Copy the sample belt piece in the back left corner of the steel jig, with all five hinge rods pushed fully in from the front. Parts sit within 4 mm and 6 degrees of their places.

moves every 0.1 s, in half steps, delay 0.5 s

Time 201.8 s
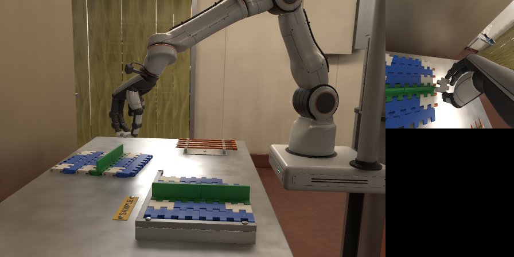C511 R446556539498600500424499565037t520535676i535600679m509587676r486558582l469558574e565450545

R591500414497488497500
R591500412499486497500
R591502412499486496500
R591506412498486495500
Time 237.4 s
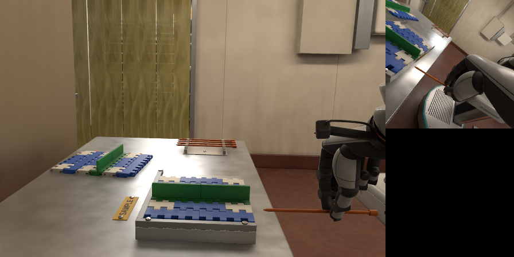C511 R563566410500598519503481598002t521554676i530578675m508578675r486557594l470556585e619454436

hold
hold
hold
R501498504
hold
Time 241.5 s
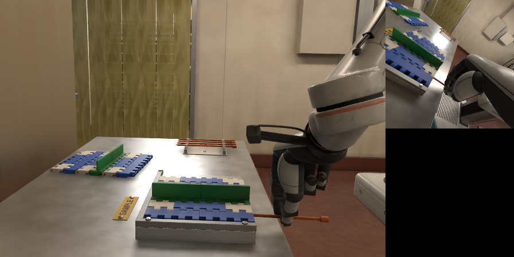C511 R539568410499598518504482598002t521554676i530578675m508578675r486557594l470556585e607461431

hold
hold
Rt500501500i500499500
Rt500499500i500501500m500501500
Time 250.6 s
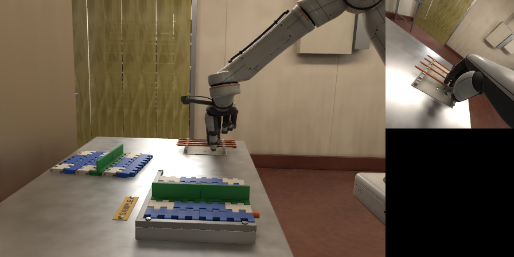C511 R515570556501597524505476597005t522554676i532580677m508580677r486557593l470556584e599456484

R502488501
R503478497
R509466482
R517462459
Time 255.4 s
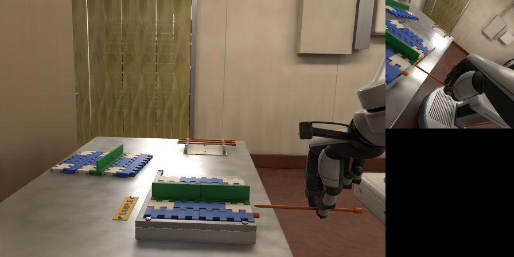C511 R560568419499598518503482598003t522555676i531579676m508579676r486557593l470556584e618452440

R497500501
R497498503
R497498503
R497498501
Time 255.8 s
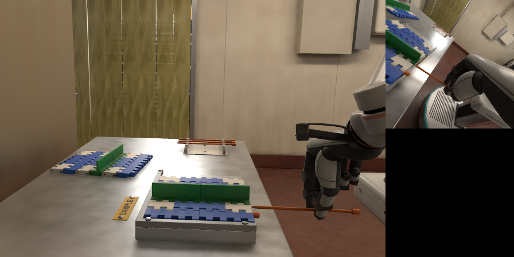C511 R559569419499598518503482598003t522555676i531579676m508579676r486557593l470556584e618452440

R497498501
R495498502
R491498501500502500500
R489498500
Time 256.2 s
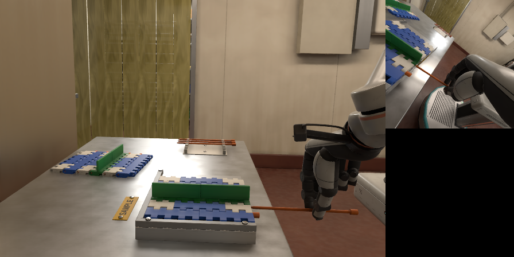C511 R558569419499598518503482598003t522555676i531579676m508579676r486557593l470556584e617453439

R491498501
R493498502499500497500
R491496501
hold
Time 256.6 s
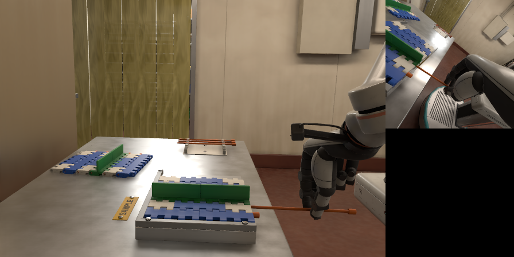C511 R557569419499598518503482598003t522555676i531579676m508579676r486557593l470556584e617453439

hold
hold
R480500503
R461498503
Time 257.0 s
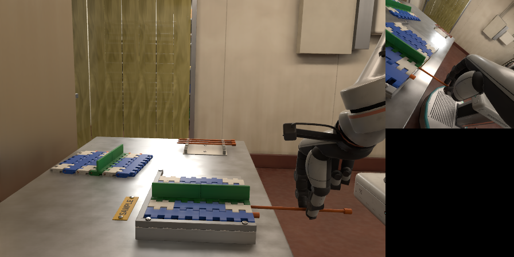C511 R555569419500598517504483598003t522555676i531579676m508579676r486557593l470556584e615454439

R452498504
R449498505
R447500504
R449500505
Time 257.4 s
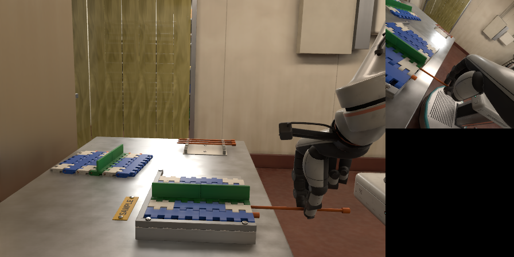C511 R554568419501598517503483598003t522555676i531579676m508579676r486557593l470556584e615454439

R456498503
R464498504
R480498503
hold
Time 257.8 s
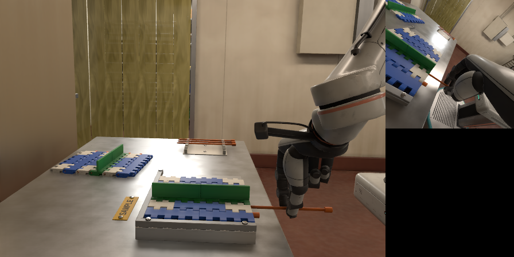C511 R544568419501598517504483598003t522555676i531579676m508579676r486557593l470556584e609457437

hold
R502498501
Rt500503499
R502498501500502500500t500501500i500499500m500499500
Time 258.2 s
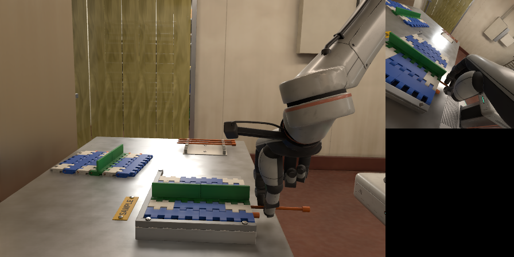C511 R533568420501598517504482598003t522555676i531579676m508579676r486557593l470556584e604460435

Rt500499500i500501500m500501500
R501498503500500500500t500498500i500501500m500502500
Rt500498500i500502500m500502500
Rt500497500i500503500m500503500
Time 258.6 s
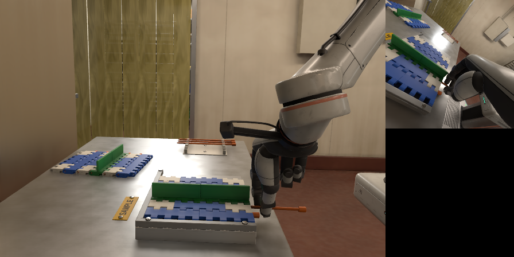C511 R533569420501598517503483598003t522555676i531579676m508579676r486557593l470556584e604460435

Rt500494500i501505500m500504500
Rt500494500i501505501m501505501
Rt500495501i502503502
Ri501502501
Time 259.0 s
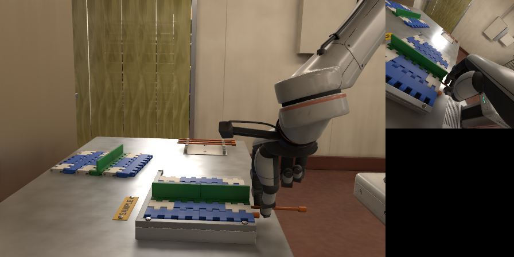C511 R533568420501598518504482598005t521554676i531580676m508580676r486557593l470556584e603461435

R506498500m500501501
R530498500t500499500
R554498498
R573498499i501500501
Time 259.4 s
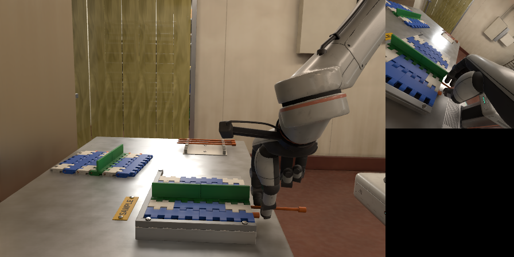C511 R533568420501598518504482598015t521548676i532585676m508585676r486557593l470556584e603461435

R584498498
R588498498494500500500
R581498493485502499500
R555496484487502500500
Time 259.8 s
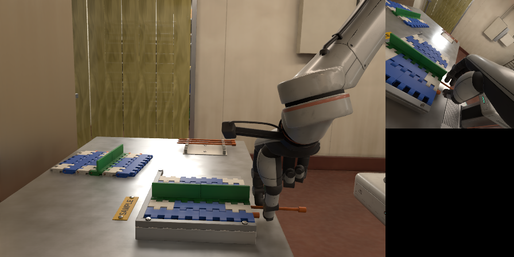C511 R535569420501598517504482598020t521546677i533587677m509587678r486557593l470556584e605460436

R520496475492502499500
R483498481
R455500496
R438500505
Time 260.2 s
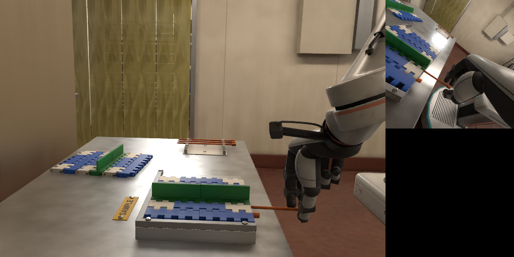C511 R550569419500599517504483599021t521545677i534587678m509587678r486557593l470556584e615454439

R434500506
R435498504
R437498505
R452498504
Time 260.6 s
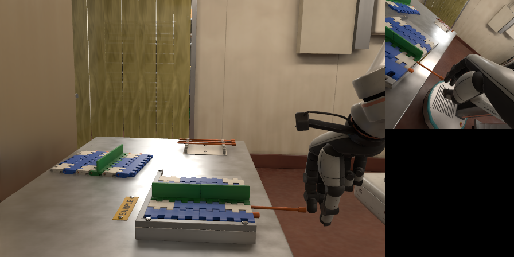C511 R558568414499600509505491599021t521545677i534587678m508587678r486557593l470556584e618452441

R469498504
R480498503
R484500503
R491498501
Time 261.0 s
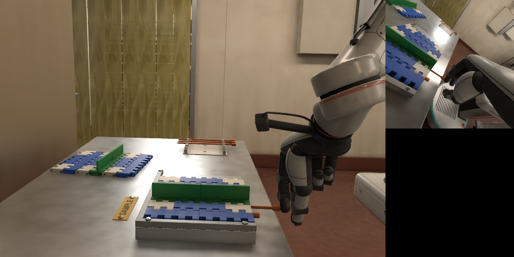C511 R544568415501600509505491599021t521545677i534587678m508587678r486557593l470556584e611456438

hold
hold
R501498503i500501499
hold
